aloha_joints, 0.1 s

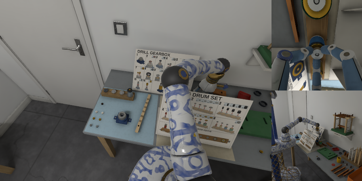R joints -24 68 -70 85 65 73 157, 580 -138 111, 1 -1 -100, -87 50 -1, 20, tips 0 -17 146, 17 8 146, -16 9 145. Torso joints 582. Base. Camera 15 167 781, 61 13 -78, 20 -98 0
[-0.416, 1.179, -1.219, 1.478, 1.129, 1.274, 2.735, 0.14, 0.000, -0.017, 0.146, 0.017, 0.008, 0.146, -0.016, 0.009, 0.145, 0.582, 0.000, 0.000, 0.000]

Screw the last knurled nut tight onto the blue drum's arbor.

[-0.418, 1.180, -1.220, 1.480, 1.130, 1.276, 2.752, 0.04, 0.000, -0.011, 0.144, 0.009, 0.005, 0.143, -0.009, 0.005, 0.142, 0.582, 0.000, 0.000, 0.001]
